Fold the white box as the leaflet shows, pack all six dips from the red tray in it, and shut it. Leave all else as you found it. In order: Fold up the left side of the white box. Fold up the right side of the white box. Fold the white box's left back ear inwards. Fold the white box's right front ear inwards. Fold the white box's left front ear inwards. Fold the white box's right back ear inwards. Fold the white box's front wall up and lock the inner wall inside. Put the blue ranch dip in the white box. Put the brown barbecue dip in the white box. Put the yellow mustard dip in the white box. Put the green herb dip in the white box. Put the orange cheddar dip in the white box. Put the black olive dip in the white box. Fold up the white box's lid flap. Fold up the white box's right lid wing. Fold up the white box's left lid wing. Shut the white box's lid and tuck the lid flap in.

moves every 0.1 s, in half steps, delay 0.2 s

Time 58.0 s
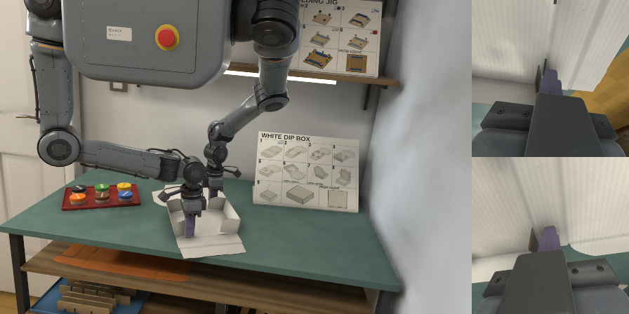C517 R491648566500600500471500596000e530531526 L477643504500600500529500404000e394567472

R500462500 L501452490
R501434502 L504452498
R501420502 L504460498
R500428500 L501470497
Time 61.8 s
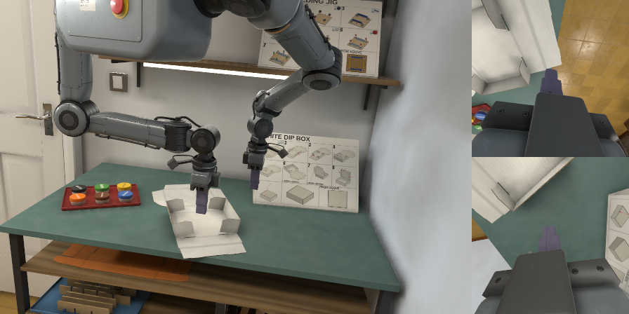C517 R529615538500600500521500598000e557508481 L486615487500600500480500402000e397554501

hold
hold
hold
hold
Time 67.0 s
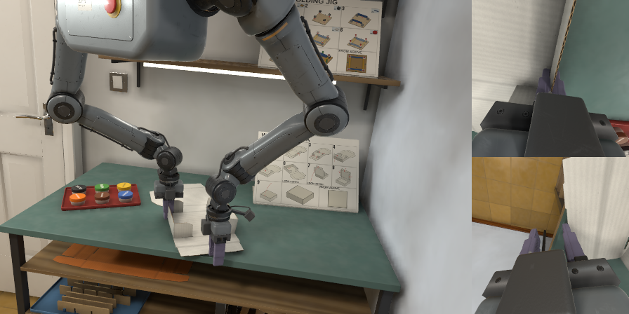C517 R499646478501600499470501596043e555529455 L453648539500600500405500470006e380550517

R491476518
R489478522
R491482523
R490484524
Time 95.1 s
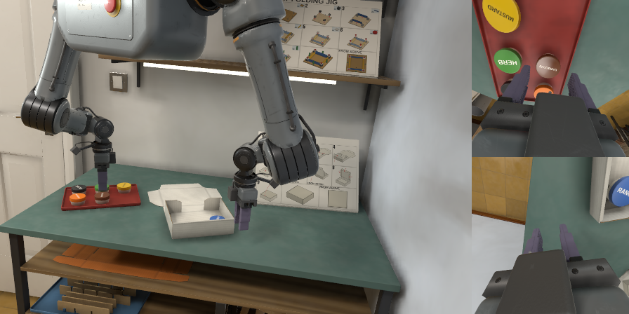C517 R515628495500600500470500595034e532548421 L389633560501600500531500405070e382549481

hold
L500502500500500500497
L500518500
L499538502
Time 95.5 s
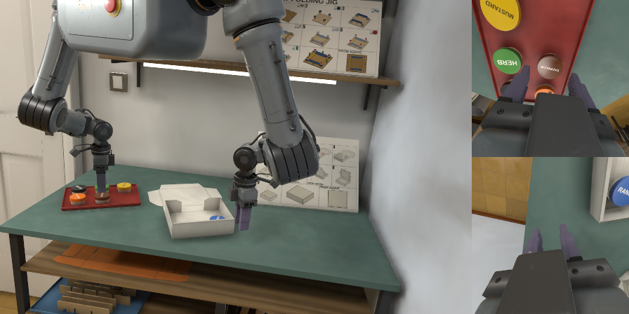C517 R516628495500600500470500595034e532548421 L389634560501600500531500405070e381549481

L497544501501498503500
L498540499
L501524498500500500500
hold
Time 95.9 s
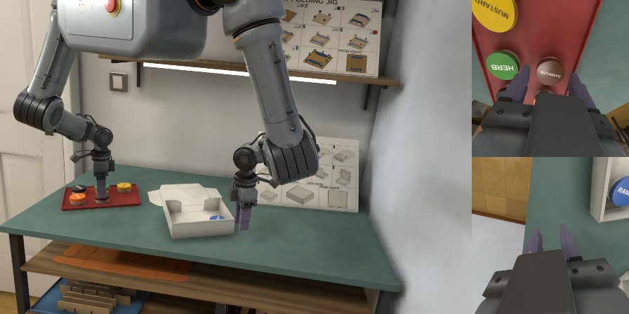C517 R516628495500600500470500595034e532548421 L388641560499600500532500405070e376548484

L501500503
hold
L500500500500500500497
hold
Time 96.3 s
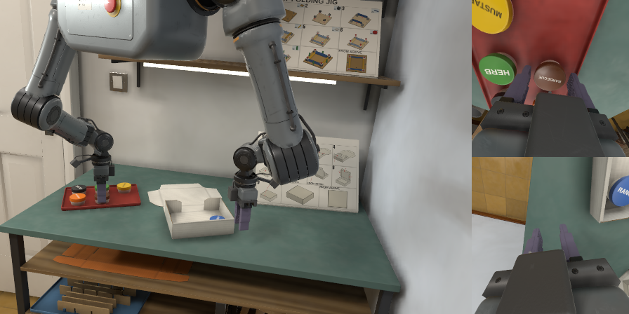C517 R516628495500600500470500595034e532548421 L388643560500600500531500405067e376548485

L500500500500500500497
hold
L500500500500500500497
hold
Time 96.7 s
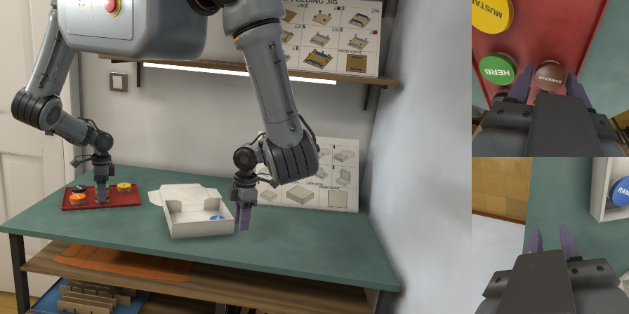C517 R516628495500600500470500595034e532548421 L388643560500600500531500405061e376548485

L500500500500500500497
hold
L500500500500500500497
hold
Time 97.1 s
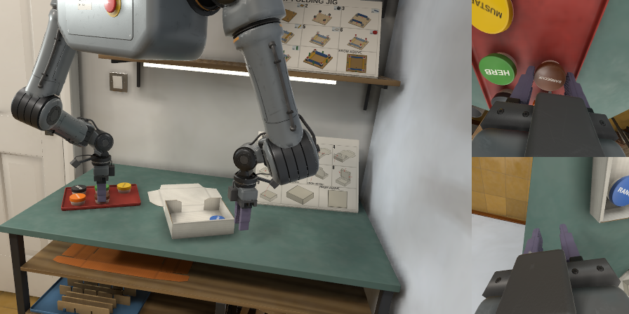C517 R516628495500600500470500595034e532548421 L388643560500600500531500405055e376548485

L500500500500500500497
hold
L500500500500500500497
L500500500500500500497
L500500500500500500497
L500494500500500500497
L500472500
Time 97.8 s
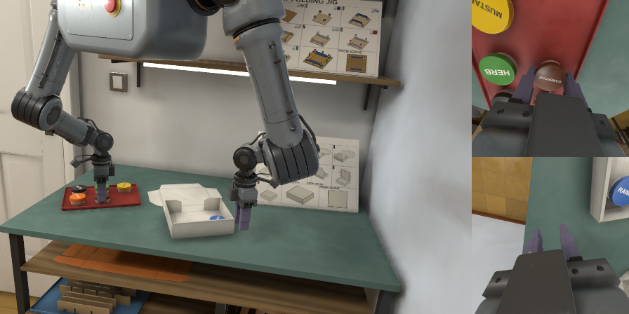C517 R516628495500600500470500595034e532548421 L388643560500600500531500405052e376548485

L503446499500500500497e530504478
L517426499e553510474
L535422496e572512478
L563448492500500500500e552506480
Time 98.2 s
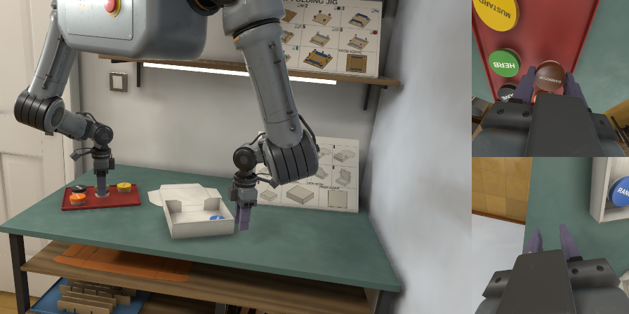C517 R515628495500600500470500595034e532548421 L390633560500600500531500405051e383549481

L589480488
L598496485
L600500486
L602500487
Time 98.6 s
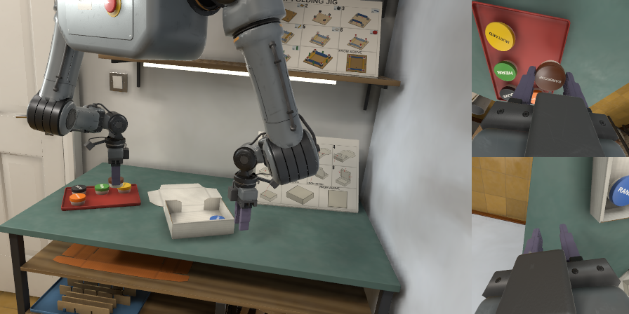C517 R516628495500600500470500595034e532548421 L410626557500600500531500405051e388549478

L603500485
L602500487
L602502487
L603500488
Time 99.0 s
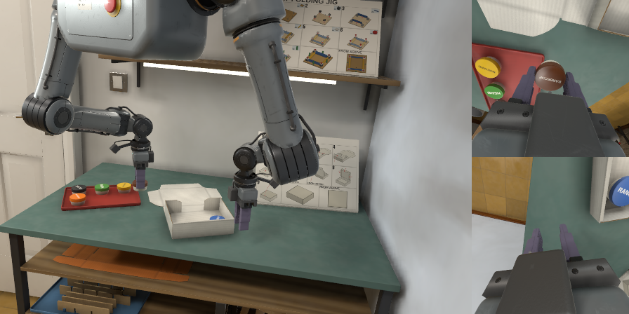C517 R516628495500600500470500595034e532548421 L430626555499600500531500405051e384550483

L602500487
L600500486
L600502486
L602500487
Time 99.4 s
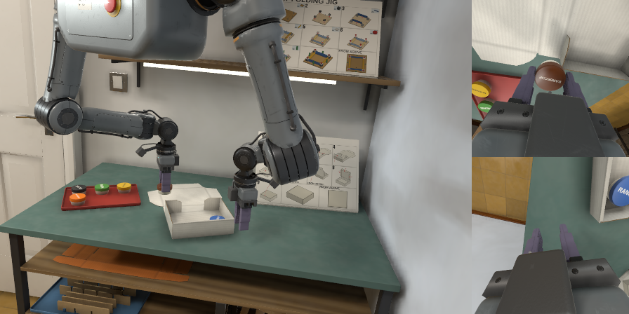C517 R516628495500600500470500595034e532548421 L456626551499600500531500405051e388552494

L602500487
L602500487
L600500486
L593500489
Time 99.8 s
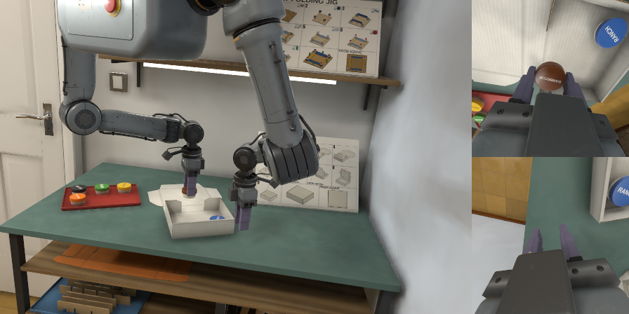C517 R516628495500600500470500595034e532548421 L475626549499600500531500405051e400554504

L579500489
L546498493
hold
hold
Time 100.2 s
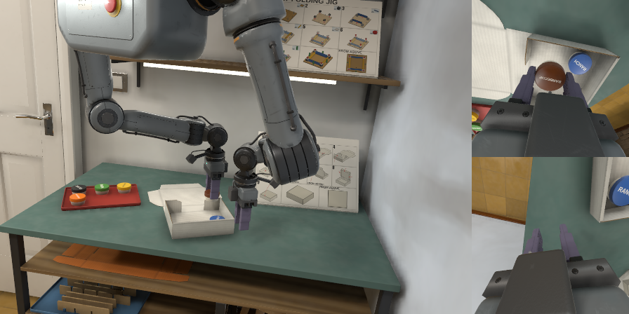C517 R516628495500600500470500595034e532548421 L492626546500600500531500405051e412553510

hold
L499524502501502498500
L496550502
L495564501500502500500
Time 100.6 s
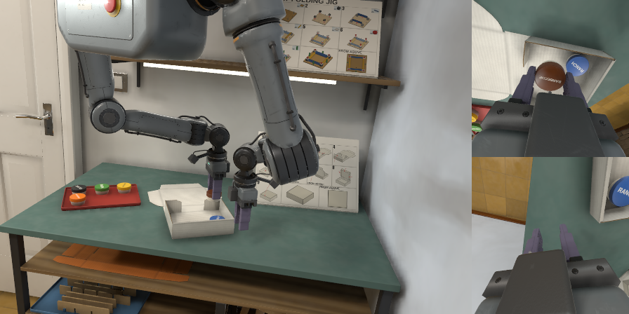C517 R516628495500600500470500595034e532548421 L492628546500600500531500405051e412553510

L498566499
L501552498
L500530500500500500510
L500514500
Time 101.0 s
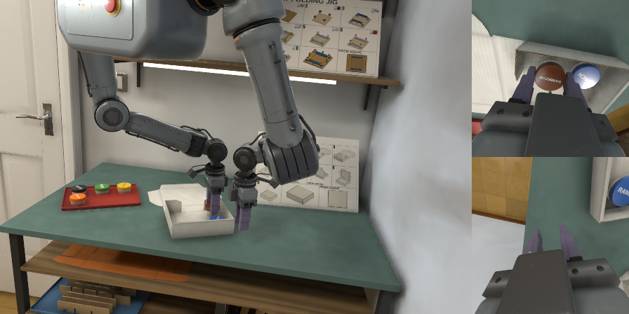C517 R516628495500600500470500595034e532548421 L491642546500600500530500405051e415552514

hold
hold
hold
hold
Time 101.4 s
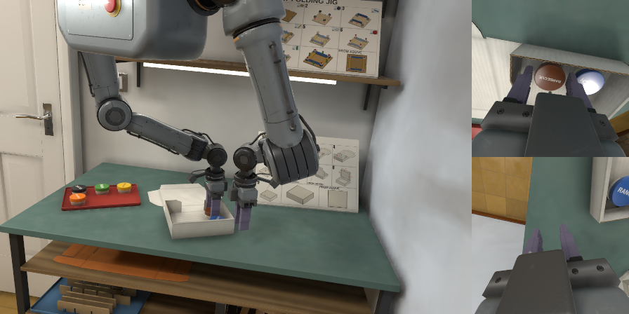C517 R516628495500600500470500595034e532548421 L491644546500600500530500405061e415552515

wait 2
L500494500
L500468500
L496442502500500500509
L480430509
L459434517
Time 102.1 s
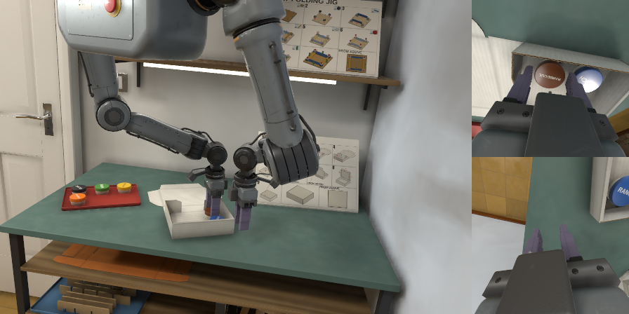C517 R516628495500600500470500595034e532548421 L491639546500600500530500405061e413553513

L433462530
L415488540
L406500544
L406502544
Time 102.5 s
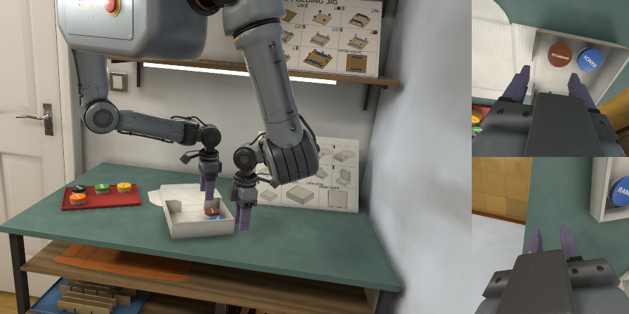C517 R516628495500600500470500595034e532548421 L480628551500600500530500405070e403554507

L407500542
L407500542
L409502543
L409500543
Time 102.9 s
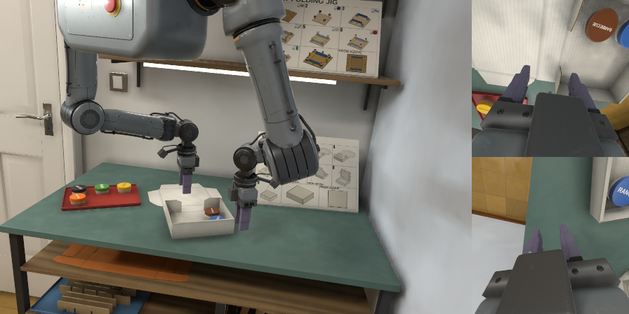C517 R516628495500600500470500595034e532548421 L460627561500600500530500405070e395554501

L409500543
L408500540
L409500543
L409500543
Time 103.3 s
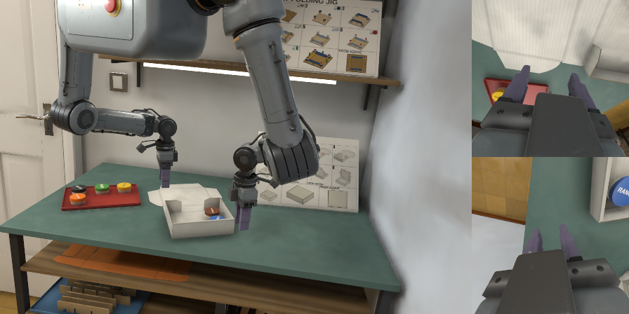C517 R516628495500600500470500595034e532548421 L436628572500600500530500405070e393553498

L409500543
L409500543
L409502543
L415506540
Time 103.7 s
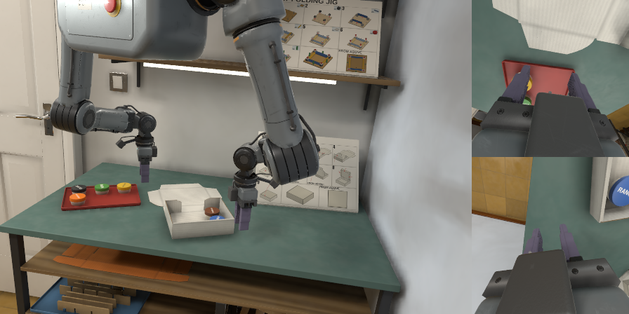C517 R516628495500600500470500595034e532548421 L416628581500600500530500405070e393553500

L437522530
L465536516
L484526507
L497508501500500500500
